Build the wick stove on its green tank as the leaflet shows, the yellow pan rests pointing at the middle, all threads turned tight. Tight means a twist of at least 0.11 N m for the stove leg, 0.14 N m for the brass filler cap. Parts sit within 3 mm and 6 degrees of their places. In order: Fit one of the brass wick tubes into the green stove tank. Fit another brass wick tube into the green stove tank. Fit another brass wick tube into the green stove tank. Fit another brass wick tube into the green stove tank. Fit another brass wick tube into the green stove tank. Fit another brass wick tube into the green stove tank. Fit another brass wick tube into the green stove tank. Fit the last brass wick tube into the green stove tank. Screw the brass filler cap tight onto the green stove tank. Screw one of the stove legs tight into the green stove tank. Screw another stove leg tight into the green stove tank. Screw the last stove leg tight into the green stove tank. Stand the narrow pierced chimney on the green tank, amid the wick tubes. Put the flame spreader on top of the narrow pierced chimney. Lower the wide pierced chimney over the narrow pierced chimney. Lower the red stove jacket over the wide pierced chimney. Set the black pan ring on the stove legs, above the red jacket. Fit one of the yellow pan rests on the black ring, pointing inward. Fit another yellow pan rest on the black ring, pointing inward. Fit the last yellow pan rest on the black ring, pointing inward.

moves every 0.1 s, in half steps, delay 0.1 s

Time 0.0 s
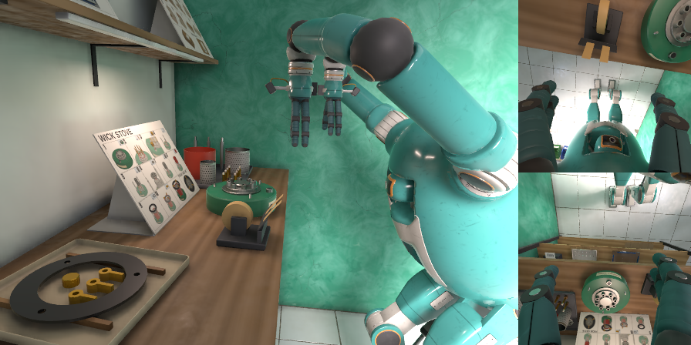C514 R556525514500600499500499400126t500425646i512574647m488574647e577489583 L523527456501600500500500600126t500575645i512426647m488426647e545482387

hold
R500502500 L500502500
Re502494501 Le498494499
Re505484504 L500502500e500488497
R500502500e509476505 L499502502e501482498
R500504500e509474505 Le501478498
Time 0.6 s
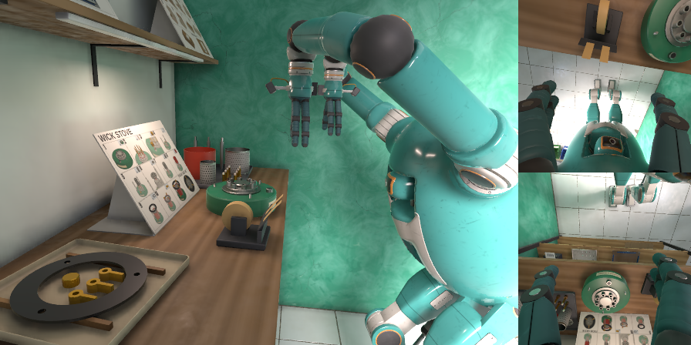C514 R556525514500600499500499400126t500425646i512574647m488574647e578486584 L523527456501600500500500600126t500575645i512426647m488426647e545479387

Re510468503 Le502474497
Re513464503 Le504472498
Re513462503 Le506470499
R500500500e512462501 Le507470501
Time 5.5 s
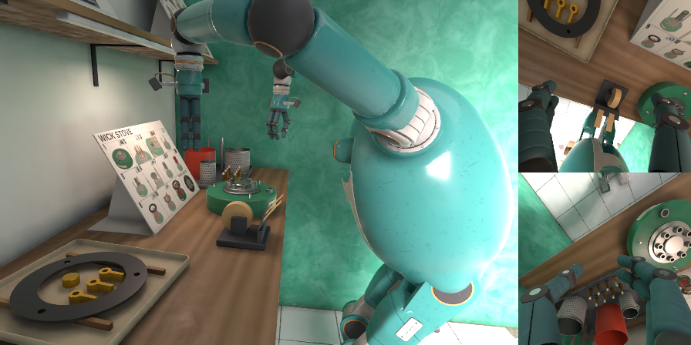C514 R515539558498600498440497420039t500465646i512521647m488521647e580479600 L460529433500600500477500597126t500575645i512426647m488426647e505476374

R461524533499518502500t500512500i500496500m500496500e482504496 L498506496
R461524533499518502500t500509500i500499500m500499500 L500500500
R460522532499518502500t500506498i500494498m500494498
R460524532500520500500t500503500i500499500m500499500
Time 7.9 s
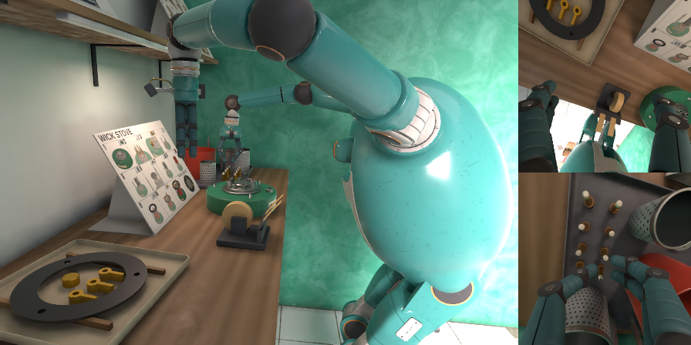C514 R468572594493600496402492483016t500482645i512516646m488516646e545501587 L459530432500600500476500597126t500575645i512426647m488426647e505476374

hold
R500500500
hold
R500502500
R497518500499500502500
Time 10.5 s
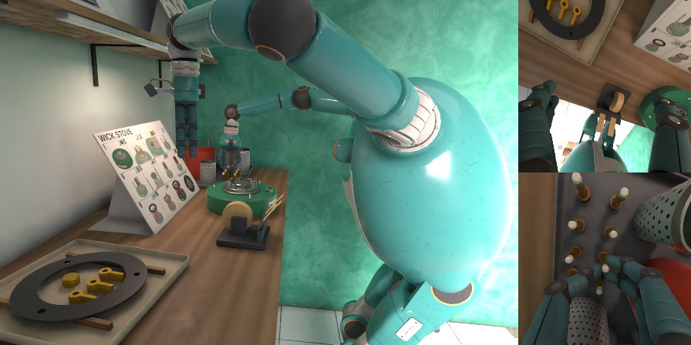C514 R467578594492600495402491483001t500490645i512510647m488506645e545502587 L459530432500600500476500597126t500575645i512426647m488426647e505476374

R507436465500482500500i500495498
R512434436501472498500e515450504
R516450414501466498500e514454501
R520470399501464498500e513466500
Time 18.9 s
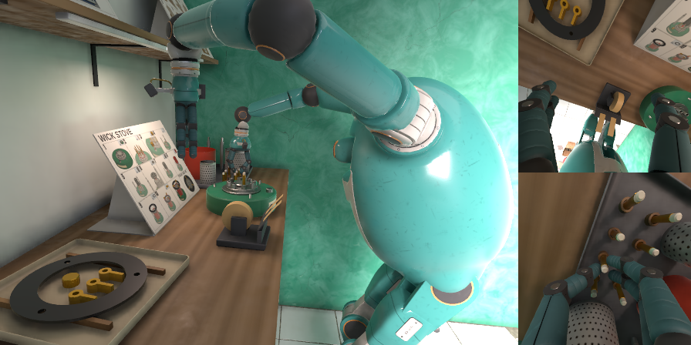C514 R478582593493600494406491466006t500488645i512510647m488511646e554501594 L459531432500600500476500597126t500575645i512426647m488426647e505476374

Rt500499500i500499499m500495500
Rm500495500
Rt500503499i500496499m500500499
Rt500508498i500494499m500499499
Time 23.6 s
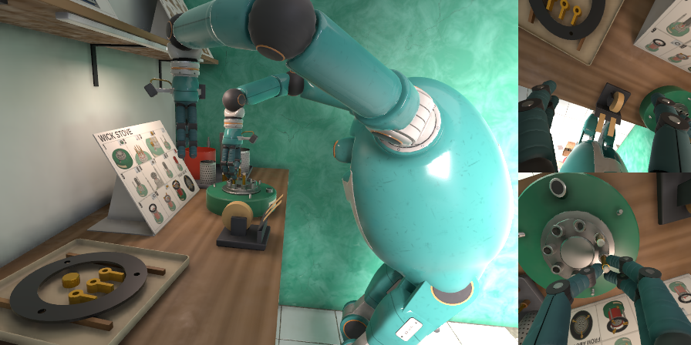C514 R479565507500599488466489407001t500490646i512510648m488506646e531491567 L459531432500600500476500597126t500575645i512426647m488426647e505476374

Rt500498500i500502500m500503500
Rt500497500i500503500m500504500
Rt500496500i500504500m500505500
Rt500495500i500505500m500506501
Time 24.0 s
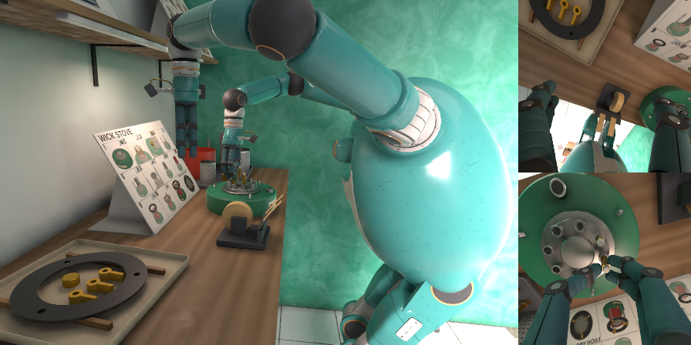C514 R479565507500599488466489407007t500487646i512513648m488509646e531491567 L459531432500600500476500597126t500575645i512426647m488426647e505476374

Ri500503499m500506501
Ri500501499
hold
R500498500
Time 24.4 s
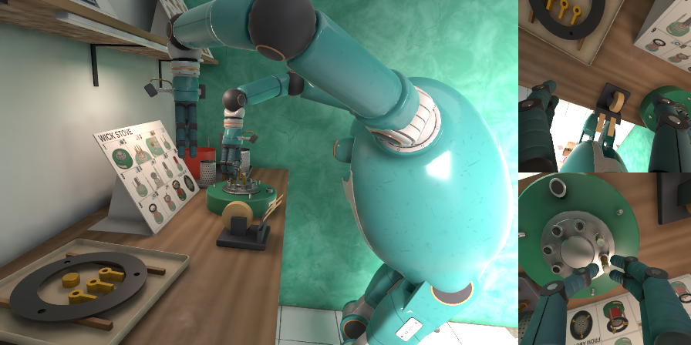C514 R479565507500599488466489407015t500483646i512516647m488514646e531491567 L459531432500600500476500597126t500575645i512426647m488426647e505476374

R500486500
R499470502
R501458511501502498500
R503456525501508498500t500499500i500501500m500501500e516472512
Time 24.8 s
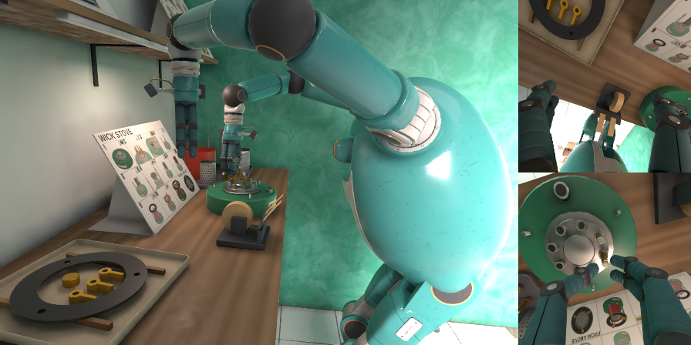C514 R479559508501599488465489407015t500483646i512516647m488515647e532488568 L459531432500600500476500597126t500575645i512426647m488426647e505476374

R504474544501520498500e523480526
R504496559501532498500m500501500e527488534
R506510568501536498500m500501500
R506514568503538500500
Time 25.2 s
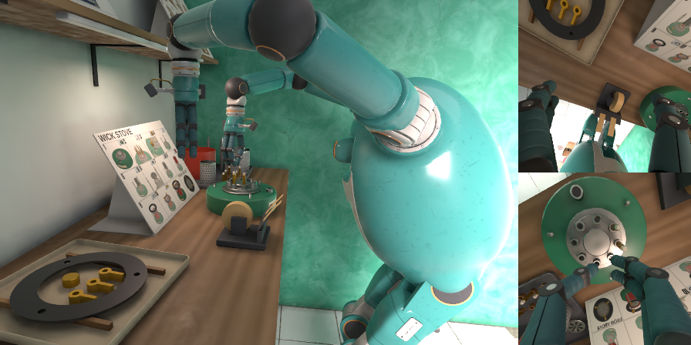C514 R480557520499599489447490416017t500482646i512517647m488516647e538485574 L459531432500600500476500597126t500575645i512426647m488426647e505476374

R504516566503538500500
R502516565504538498500
R500516568503538500500
R498514567503538500500e523498523
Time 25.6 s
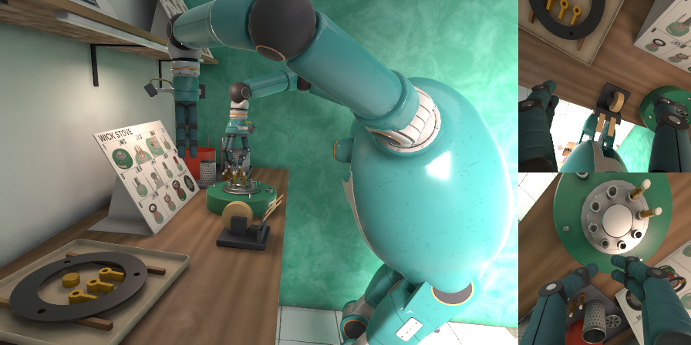C514 R480560534497600492427492432017t500482646i512517647m488516647e542486580 L459530432500600500476500597126t500575645i512426647m488426647e505476373

R498512567501536498500e521496519
R497510566500536500500
R497512566502538501500
R494514566502538501500
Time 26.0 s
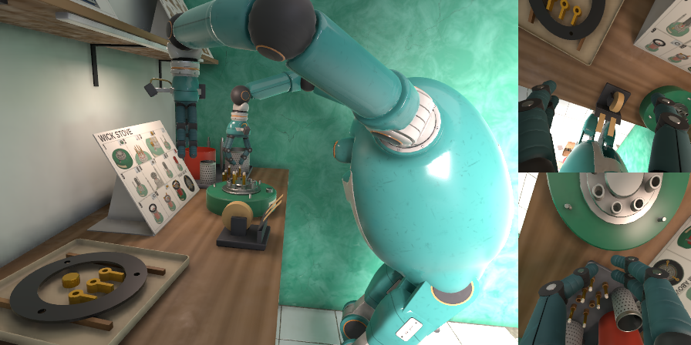C514 R480562549495600493411493456017t500482646i512517647m488516647e547486585 L459530432500600500476500597126t500575645i512426647m488426647e505476373

R494514566502538501500
R494514566502538501500
R494520563502536501500
R493526561502536501500
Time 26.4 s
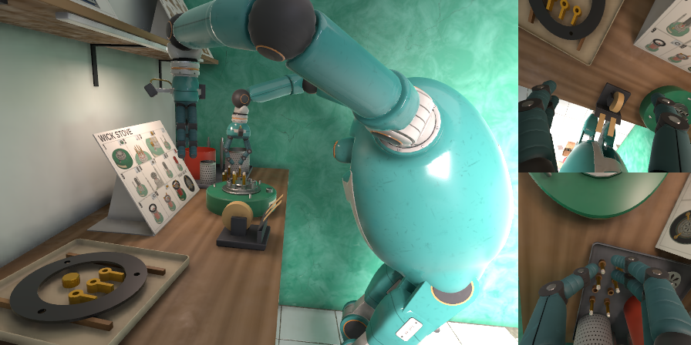C514 R478566565493600496401492487017t500482646i512517647m488516647e552489590 L459531432500600500476500597126t500575645i512426647m488426647e505476373

R494534546502526501500e502510504
R495538529500514500500
R497524513500506500500
hold
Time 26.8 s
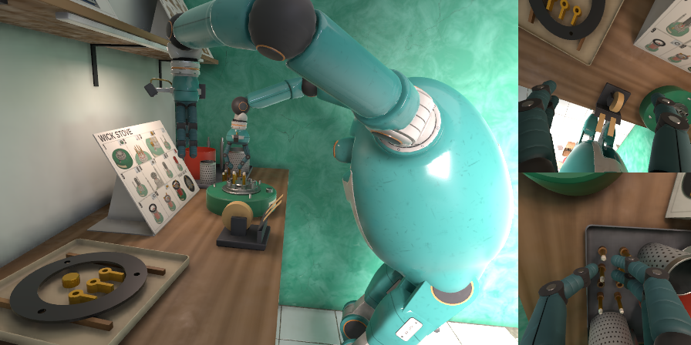C514 R477573572492600497400492501017t500482646i512517647m488516647e551492590 L459531432500600500476500597126t500575645i512426647m488426647e505476374

hold
hold
R501518498499500502500
R501536498
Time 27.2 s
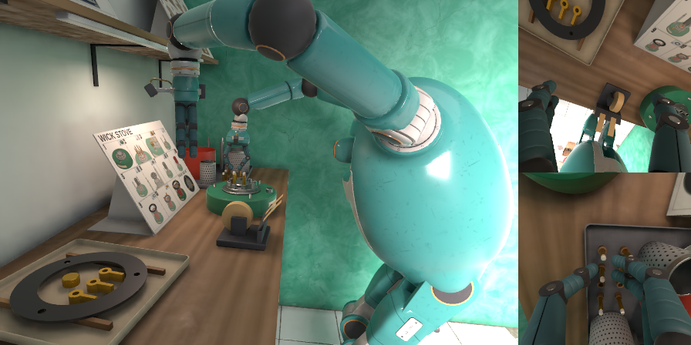C514 R477575572492600497400492501017t500482646i512517647m488516647e551492590 L459530432500600500476500597126t500575645i512426647m488426647e505476373

R501542498499498502500
R500536500
R500522500
hold
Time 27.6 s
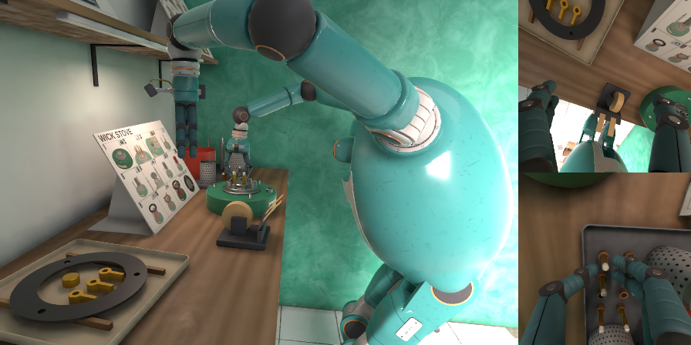C514 R477582572491600496400491500017t500482646i512517647m488516647e551496591 L459531432500600500476500597126t500575645i512426647m488426647e505476374

hold
R500500500t500505500i500495500m500496500
Rt500506500i500494500m500495500
Ri500494500m500495500
Rt500506500i500494500m500495500
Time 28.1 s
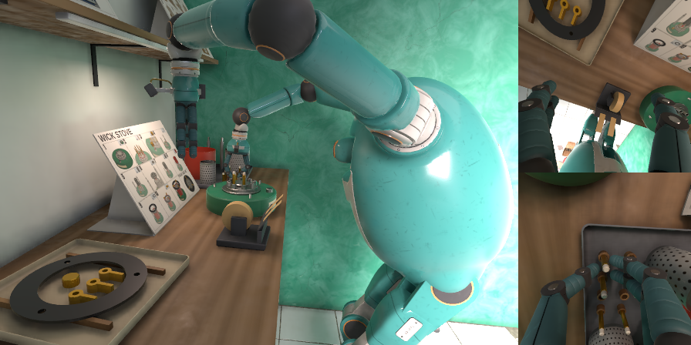C514 R477582572491600496400491500009t500487646i512513647m488513647e551496591 L459531432500600500476500597126t500575645i512426647m488426647e505476374

Rt500506500i500494500m500495500
Rt500501500i500499500m500495500
Ri500499499m500495500
Rt500504498i500495498m500499499
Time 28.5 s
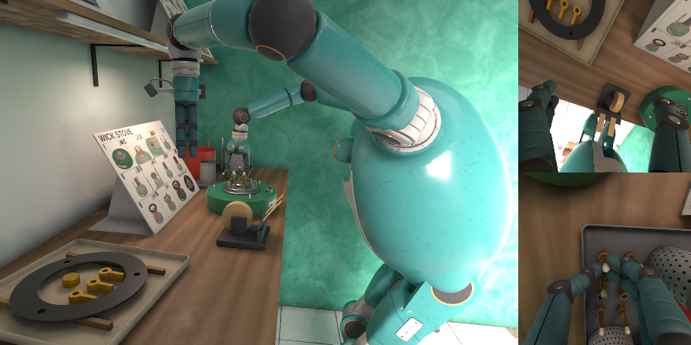C514 R477582572491600496400491500003t500489646i512511648m488508647e551496591 L459531432500600500476500597126t500575645i512426647m488426647e505476374

Rt500508497i500493497m500498498
Ri500493498m500499499
R500498500t500506498
R500488500
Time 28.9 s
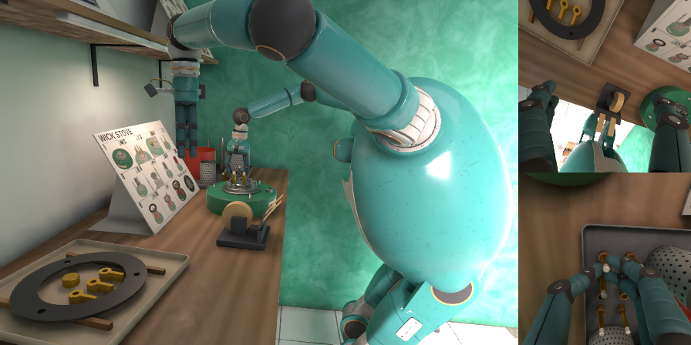C514 R477582572491600496400491500000t500491646i512511648m488506645e551496591 L459531432500600500476500597126t500575645i512426647m488426647e505476374

R500476497
R499464494
R500458487e501476496
R498456460500492500500e497472490
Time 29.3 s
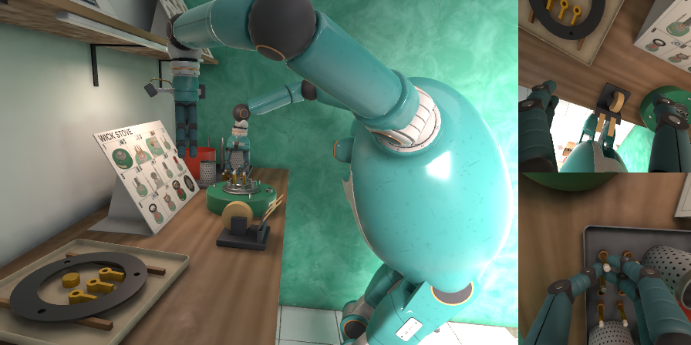C514 R477576571491600496400491500000t500491646i512511648m488505646e552493591 L459531432500600500476500597126t500575645i512426647m488426647e505476374

R496460434500482500500e488474483
R495466415500476500500
R494468407500474497500
R495470405500474497500
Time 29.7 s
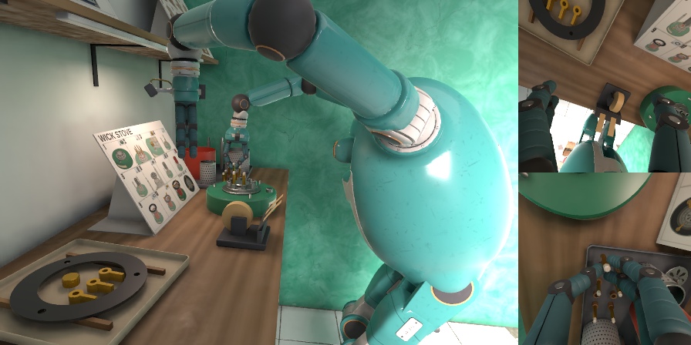C514 R476569559491599495401491488000t500491646i512511648m488505646e549489588 L459531432500600500476500597126t500575645i512426647m488426647e505476374

R497468406500474500500e471480465
R497464406499474502500e473478463
R497460406500474500500e472480461
R499466410498474499500e471486459
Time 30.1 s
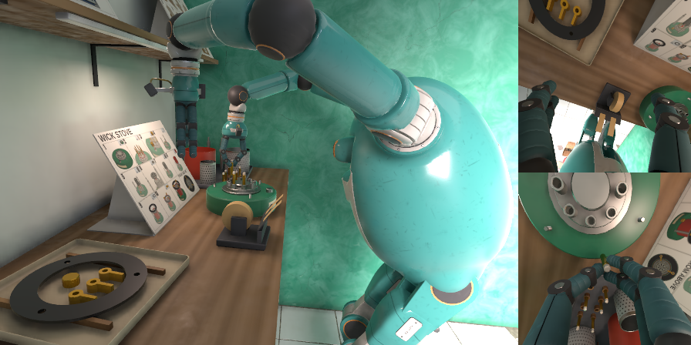C514 R476560535493600494406491466000t500491646i512511648m488505646e541484578 L459531432500600500476500597126t500575645i512426647m488426647e505476374

R496468414497476500500e472482455
R498488428500482500500e472496461
R497504445500488500500e478504470
R498520470
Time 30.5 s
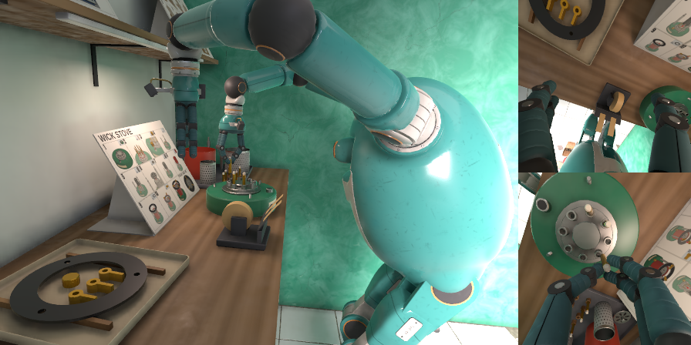C514 R476555519494600493412491453000t500491646i512511648m488505646e536482571 L459531432500600500476500597126t500575645i512426647m488426647e505476374

R499526489
R500518497
R500504500
hold
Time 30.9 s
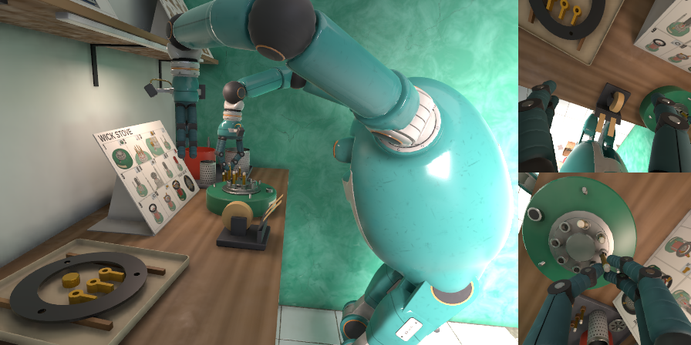C514 R476559515494600492413491451000t500491646i512511648m488505646e534484568 L459531432500600500476500597126t500575645i512426647m488426647e505476374

hold
R500504503495498504500
R500506503491498505500
R500510503492500504500
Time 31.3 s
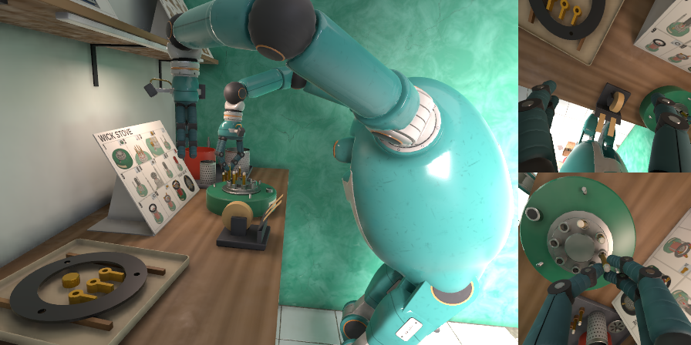C514 R476560515492599489414488450000t500491646i512511648m488505646e535485571 L459531432500600500476500597126t500575645i512426647m488426647e505476374

R500512500t500504499i500492497
R500514500
R500516500
R500516500
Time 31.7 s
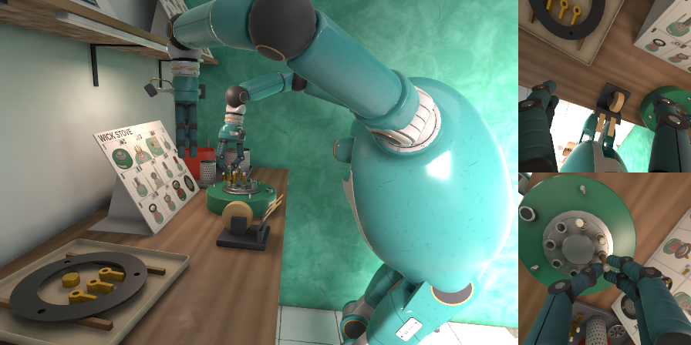C514 R476563515492599487414486451000t500491646i512511648m488505646e535487571 L459531432500600500476500597126t500575645i512426647m488426647e505476374

R500514500
hold
hold
hold
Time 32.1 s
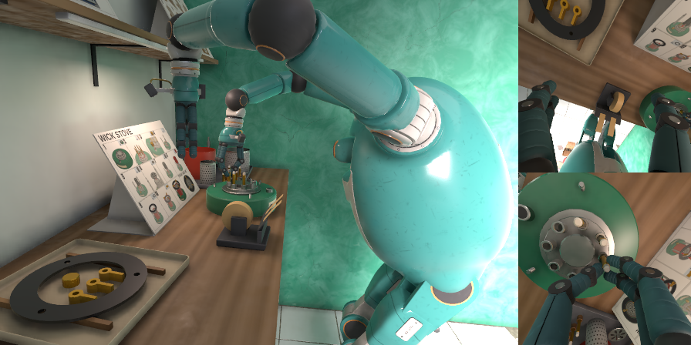C514 R476565515492599487414486451000t500491646i512511648m488505646e535488571 L459531432500600500476500597126t500575645i512426647m488426647e505476374

R500502500t500502499i500496498
Rt500501500i500499500
Rt500498500i500502500m500502500
Rt500497500i500503500m500503500
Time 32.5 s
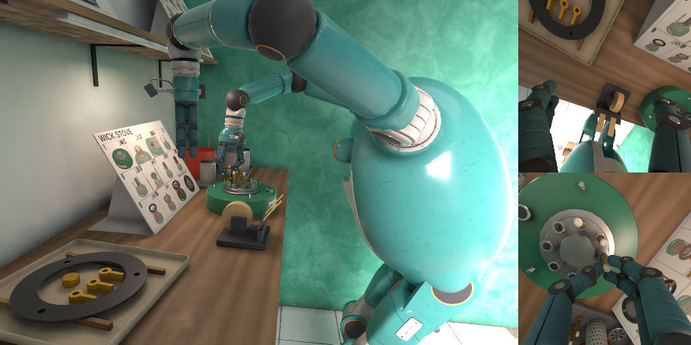C514 R476565515492599487414486451001t500491646i512512648m488506646e535488571 L459531432500600500476500597126t500575645i512426647m488426647e505476374

Rt500496500i500504500m500505500
Rt500492499i500506499m500508500
Rt500494500i500503499m500507501
Ri500501499
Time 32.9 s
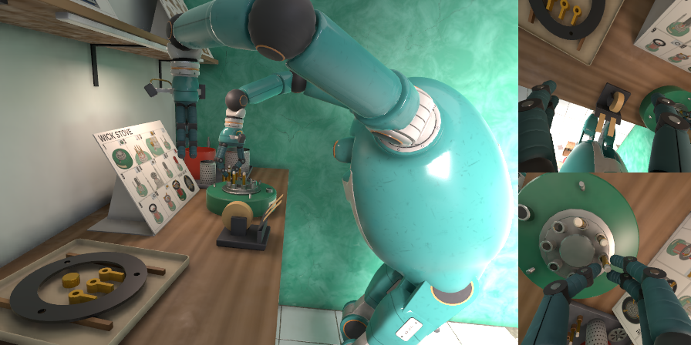C514 R476565515492599487414486451012t500485646i512516648m488511645e535488571 L459531432500600500476500597126t500575645i512426647m488426647e505476374

Rt500499500i500499499
hold
R500492500m500501500
R500480500
R502466504
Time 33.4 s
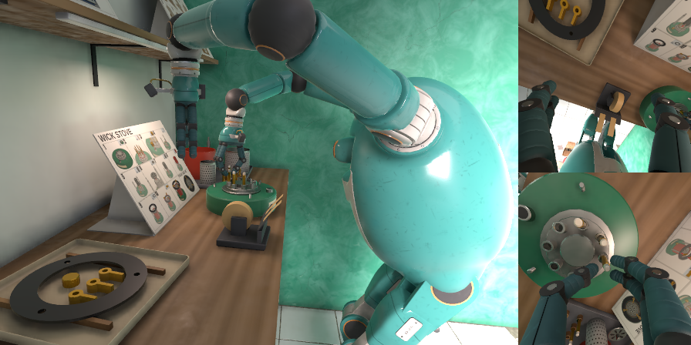C514 R476563515492599487414486451015t500483646i512516646m488515646e535487571 L459531432500600500476500597126t500575645i512426647m488426647e505476374

R501456511
R501466534501504498500i500501500m500501500e521478516
R504492566502514497500
R505512588502520497500m500501500
